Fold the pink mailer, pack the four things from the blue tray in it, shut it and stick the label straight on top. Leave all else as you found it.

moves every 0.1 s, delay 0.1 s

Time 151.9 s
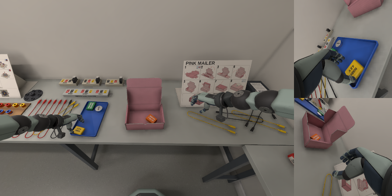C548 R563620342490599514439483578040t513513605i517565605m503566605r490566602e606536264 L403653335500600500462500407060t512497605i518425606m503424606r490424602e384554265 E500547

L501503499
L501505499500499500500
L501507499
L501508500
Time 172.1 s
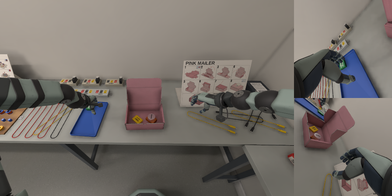C548 R563620342490599514439483578040t513513605i517565605m503566605r490566602e606536264 L427636355500600500522500402056t512495605i517426605m503427605r489426602e409539284 E500547

L487502510500482500500
L488502510500481500500
L490502511500481500500
L490502511500482501500
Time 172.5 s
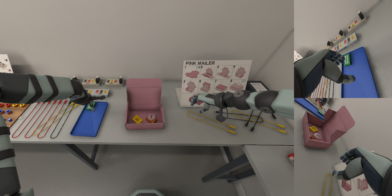C548 R563620342490599514439483578040t513513605i517565605m503566605r490566602e606536264 L421637360500600500549500413056t512495605i517426605m503427605r489426602e415541289 E500547

L490502511500482501500
L491502511500481500500
L491503511500481500500
L490503511501481500500
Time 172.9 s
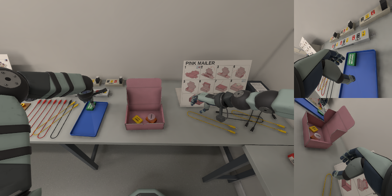C548 R563620342490599514439483578040t513513605i517565605m503566605r490566602e606536263 L417638365500600500571500430056t512495605i517426605m503427605r489426602e422545295 E500547

L490502511501481500500
L490502510500482500500
L490503511500482500500
L490503511500482501500
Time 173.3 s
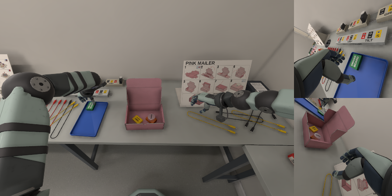C548 R563620342490599514439483578040t513513605i517565605m503566605r490566602e606536263 L413639370500600500588500453056t512495605i517426605m503427605r489426602e430553301 E500547

L490503510500481501500
L489503509500481500500
L491502508500485500500e530552509
Re499500502 L493501507501488500500e523554503
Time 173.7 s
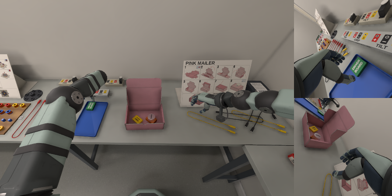C548 R563620342490599514440483578040t513513605i517565605m503566605r490566602e606536263 L408641375500600499598500480056t512495605i517426605m503427605r489426602e441569306 E500547

L497499507502490500500e511541500
L499499504501493500500e502520499
Le499508499
L498499497500499500500
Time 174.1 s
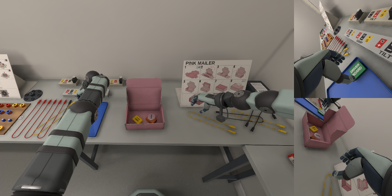C548 R563620342490599514439483578040t513513605i517565605m503566605r490566602e606536263 L407641378500600500600500493056t512495605i517426605m503427605r489426602e447585307 E500547

hold
hold
L498520499t500498500i500502500m500502500r500502500
L497538501t500496500m500501500
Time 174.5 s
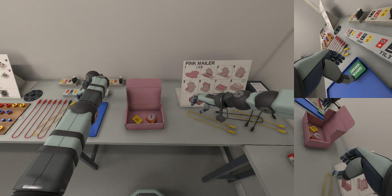C548 R563620342490599514439483578040t513513605i517565605m503566605r490566602e606536263 L407642379500600500600500493056t512495605i517426605m503427605r489426602e447586307 E500547

L497537499t500499500i500501500r500501500
L499524498t500499500m500501500
L501514498i500501500
L502508497
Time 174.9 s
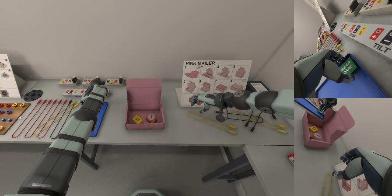C548 R563620342490599514439483578040t513513605i517565605m503566605r490566602e606536263 L407656379499600500600501493052t513493605i517428605m503428606r489428602e444595305 E500547

L502506497e500502500
L503505497e502500500
L502503497
hold
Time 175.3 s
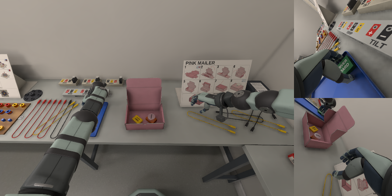C548 R563620342490599514440483578040t513513605i517565605m503566605r490566602e606536263 L408659379499600500600501493051t513492605i517429605m503428605r489428602e444596305 E500547

hold
L499500497500500499500t500499500i500501500m501502500r500502500
Lt500495500i500505500m500505500r500505500
Lt500492500i500508500m500509500r500509500
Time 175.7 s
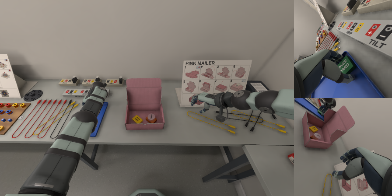C548 R563620342490599514439483578040t513513605i517565605m503566605r490566602e606536263 L407659380500600500600500493050t513492605i517429605m503429605r489429602e444596305 E500547

Lt500490500i500510500m500510500r500505500
Lt500496500i500502500m500501500r500505500
Lt500492499i500502500m500500499r500501500
L500498497t501488498i500504499m500501499r500502500
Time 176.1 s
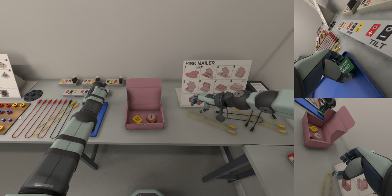C548 R563620342490599514439483578040t513513605i517565605m503566605r490566602e606536263 L407659380500600500600500493041t513488605i517434606m503434605r489435602e444596305 E500547

L500491497
L499482497t500488498i500508499m500505500
L500478497
L500479497t499489498
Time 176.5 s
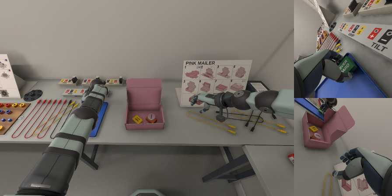C548 R563620342490599514439483578040t513513605i517565605m503566605r490566602e606536263 L408655379500600500600500493039t514486605i517434605m503434605r489435602e446593306 E500547

L500487497
L499495497
hold
hold
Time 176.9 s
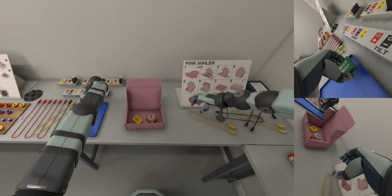C548 R563620342490599514439483578040t513513605i517565605m503566605r490566602e606536263 L408650379500600500600500493039t513487604i517435605m503435606r489435602e447587307 E500547

hold
hold
L500498496
L500498495
hold
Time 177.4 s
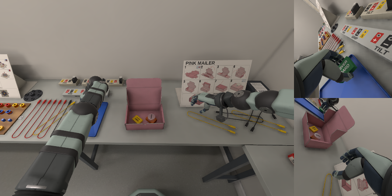C548 R563620342490599514439483578040t513513605i517565605m503566605r490566602e606536263 L408650379500600500600500493039t513487604i517435605m503435606r489435602e447587307 E500547

hold
hold
L500480492500502500500
L502463487500506500500
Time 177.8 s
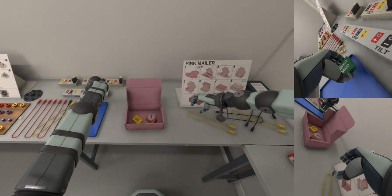C548 R563620342490599514439483578040t513513605i517565605m503566605r490566602e606536263 L408650378500600500600500493039t513487604i517435605m503435606r489435602e447586307 E500547

L506467485500512501500
L508482484500517501500e496446491
L509493486500518500500
L510497488500518499500
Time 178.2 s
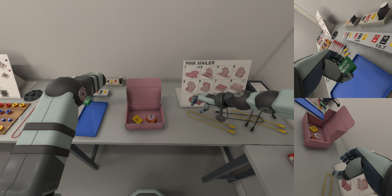C548 R563620342490599514439483578040t513513605i517565605m503566605r490566602e606536263 L410638373499600500596501473039t513487604i517435605m503435606r489435602e446560305 E500547

L509498489499518499500
L509497489499518500500
L509497488500518500500
L509497488500519500500
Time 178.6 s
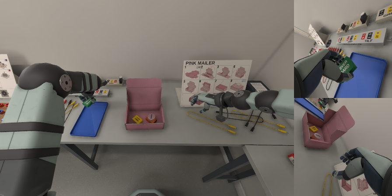C548 R563620342490599514439483578040t513513605i517565605m503566605r490566602e606536263 L415637369500600500585500448039t513487604i517435605m503435606r489435602e444547300 E500547

L508496488500519499500
L508496489500518499500
L509497489500518500500
L509498489500518500500
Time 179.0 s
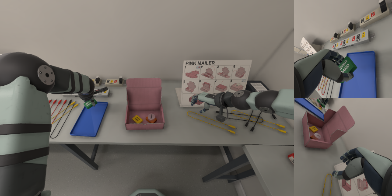C548 R563620342490599514439483578040t513513605i517565605m503566605r490566602e606536263 L419636364500600500567500426039t513487604i517435605m503435606r489435602e441539296 E500547

L510497489500518500500
L510497489500518500500
L509497489500518500500
L510498488500519499500t498488498i500506499m501503499
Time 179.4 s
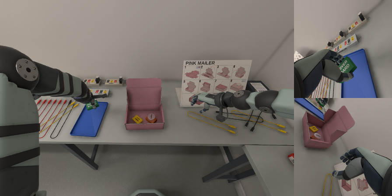C548 R563620342490599514439483578040t513513605i517565605m503566605r490566602e606536263 L424635360500600500544500410039t513487604i517435605m503435606r489435602e438533292 E500547

L511498488500518499500
L512498488500518500500
L513498488500519500500
L514498488500518500500
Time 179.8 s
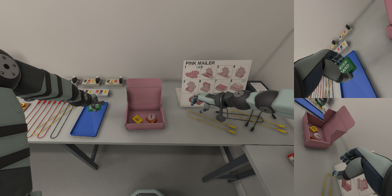C548 R563620342490599514439483578040t513513605i517565605m503566605r490566602e606536263 L429634355500600500517500401039t512487604i517435605m504435605r489435603e434530288 E500547

L514499487500518500500t501488498m500504499r501503499
L515499487500518500500
L517500487500519499500
L518500487499518499500
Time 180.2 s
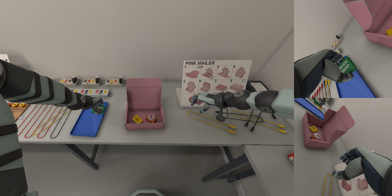C548 R563620342490599514439483578040t513513605i517565605m503566605r490566602e606536264 L436634350500600500488500401039t512487604i517435605m503435605r490435602e431528286 E500547

L518500486499518500500
L519501485500518500500
L520501485500518500500
L521501486500519500500
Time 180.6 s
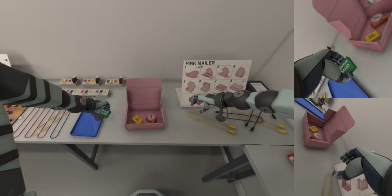C548 R563620342490599514439483578040t513513605i517565605m503566605r490566602e606536264 L445635344500600500461500408039t512487604i517435605m503435605r490435602e429527285 E500547

L523501486500518499500
L528501486500518499500
L537502489500516500500
L545503493500512500500
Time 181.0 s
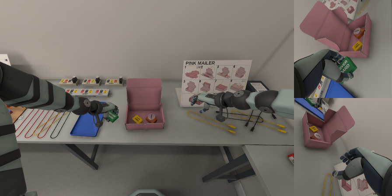C548 R563620342490599514439483578040t513513605i517565605m503566605r490566602e606536264 L457635338500600500437500422039t512487604i517435605m503435605r490435602e430528285 E500547

L549503500500507500500
L549504508
L544510519
L535518526
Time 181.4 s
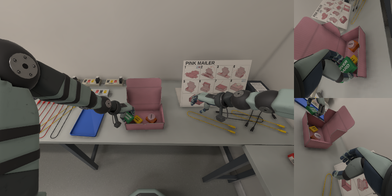C548 R563620342490599514440483578040t513513605i517565605m503566605r490566602e606536264 L478637340499600500431500428039t512487604i517435605m503435605r490435602e442530290 E500547

L522532522
L510542514
L503533506
L500520500t501491499i500504500m500503500r500501500
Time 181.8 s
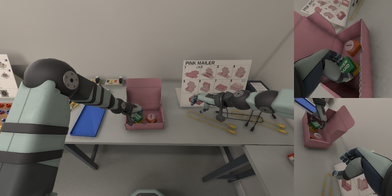C548 R563620342490599514439483578040t513513605i517565605m503566605r490566602e606536263 L486652349499600499431499428039t512487604i517435605m503435605r490435602e450543298 E500547

L499508498t500497500i500501500m500501500
Lt500501500i500499500m500499500r500499500
hold
Lt500501500i500499500m500499500r500499500
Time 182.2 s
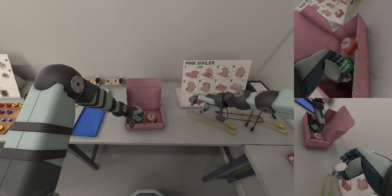C548 R563620342490599514440483578040t513513605i517565605m503566605r490566602e606536263 L486656349500600500431500428042t513488605i517434605m503434605r490434602e451548301 E500547

Li500499500m500499500r500499500
Lt500503500i500497500m500497500r500497500
Lt500505500i500494500m500494500r500493500
Lr500494500
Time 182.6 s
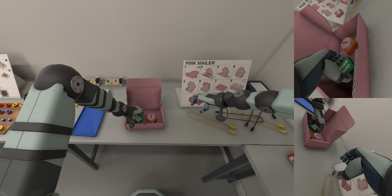C548 R563620342490599514439483578040t513513605i517565605m503566605r490566602e606536263 L486656349500600500431500428046t513490605i518432605m503432605r490432602e451548301 E500547

hold
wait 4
L499500500
L499500501
hold
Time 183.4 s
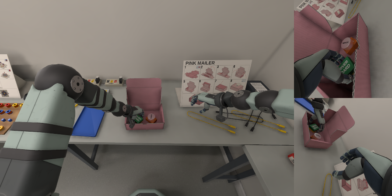C548 R563620342490599514439483578040t513513605i517565605m503566605r490566602e606536263 L486656349500600500431500428054t513494605i518427605m503427605r490427602e451548301 E500547

hold
hold
L499484498
L497468496t500498500i500501500m500502500r500502500
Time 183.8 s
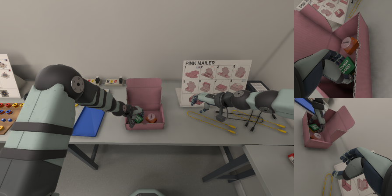C548 R563620342490599514439483578040t513513605i517565605m503566605r490566602e606536263 L486655349499600500431499428054t513494605i518427605m503427605r490427602e451548301 E500547

L493458491i500501500m500501500r500504500
L487457483t500494500i500503500m500502500
L479462476500499499500t500499500i500501500r500501500
L473469473501499496500t500497500i500504500m500504500r500502500
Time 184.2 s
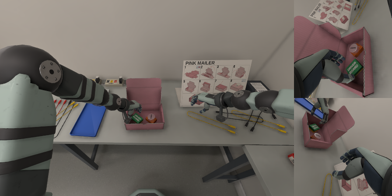C548 R563620342490599514439483578040t513513605i517565605m503566605r490566602e606536263 L482637344500600500431500428049t513491605i518429605m503429605r490431602e448534293 E500547

L476473482504497491500t500496500i500505500m500505500r500505500
L483476493505496487500m500505500
L488478501506495485500t500496500i500505500m500504500
R497500499500501501500t500502500i500498500m500498500r500498500 L492480505506495485500t500496500i500502500m500502500
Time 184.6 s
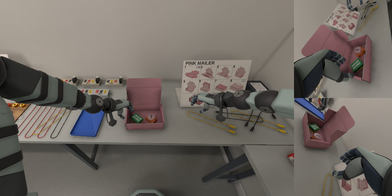C548 R563619342490599514439483578040t513513605i517565605m503566605r490566602e606536264 L474626339515599507436515425040t513487605i517434605m503434605r490435602e435525284 E500547

R483505496497505505500t500505500i500495500m500495500r500495500 L494481507506495485500t499500500
R468511493493510509500t500505500m500495500 L494482507507495484500t500499500i500502500m500501500
R461513493492512511500t500501500i501500500m500499500r500496500 L494482506507495484500i500501500
R459513493492512511500t501510498i500495499m500497499 L494482506506495484500
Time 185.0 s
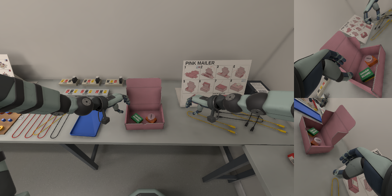C548 R554623341481598508449483585032t513517605i517561605m503561605r490562602e604537267 L473618342537591518448536423037t513485605i517436605m503436605r490435602e420528282 E500547

R460513492493512511500t500501500i500499500m500498500 L495482507506495485500
R461513492493513512500t500505499i500497500m500498500 L495482507507495485500
R462513492492513512500t501512497i500493499m500496499 L495482506507495484500
R461514492492512512500t500498500i500500501m501500500 L496482506507495484500
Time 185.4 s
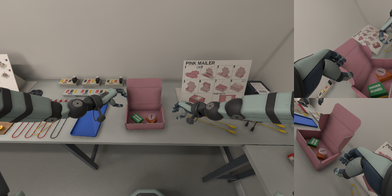C548 R536629338466594502469487594025t513521604i518559605m503560605r490560602e599539276 L471609346555578530464554424036t513485605i517437605m503436605r490435602e409534280 E500547

R461514493493512512500i500502500m500501500 L496482507507495485500
R461514492492512512500t499492502 L497482508507495484500
R461514492492512512500i500502500 L500480510507494484500
R464513493493511511500e477516523 L504480514506493486500
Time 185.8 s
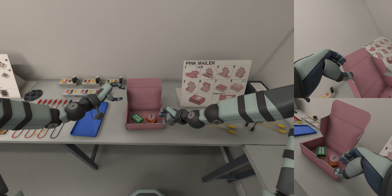C548 R518635335449586498489495599028t513519604i518559605m503560605r490560602e590544288 L470601350569559542485568428036t513485605i517437605m503436605r490435602e401543280 E500547

R479507495496507506500e486511513 L516481521503492491500
R494501497 L529483527501492497500
L538485530499492502500
R502499499500500501500 L538489528497492505500
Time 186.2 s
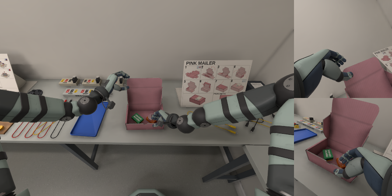C548 R510638333443582499498500600029t513519605i518560605m503560605r490560602e584548293 L479593361569550552501571430036t513485605i517437605m503436605r490435602e407545286 E500547

L523493517498495504500
L506497505499498502500
hold
hold
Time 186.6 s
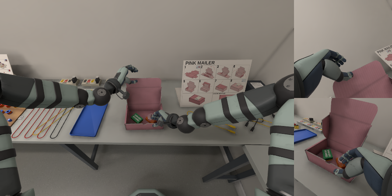C548 R509638333442582499498500600029t513519605i518560605m503560605r490560602e584548293 L486591368563555555502569428036t513485605i517437605m503436605r490435602e417539289 E500547

hold
hold
R502500500 L502499498
R502500500
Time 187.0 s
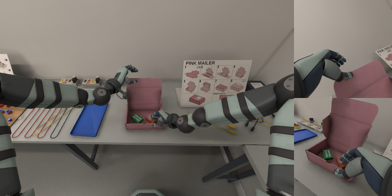C548 R510638333442582499498500600029t513519605i518560605m503560605r490560602e584548293 L486591368563555555502569428036t513485605i517437605m503436605r490435602e417539289 E500547

R501499499
L500500499
hold
hold
R496510503 L504508502500497503500
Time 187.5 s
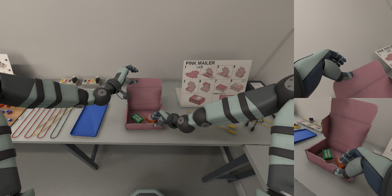C548 R510638333442582499498500600029t513519605i518560605m503560605r490560602e584548293 L487591367563555555502569428036t513485605i517437605m503436605r490435602e417539289 E500547

R492520505500501500500 L506516505501495506500
R491523504 L505519504501497505500
R492521502 L502518501501499502500
R495512500 L500511499
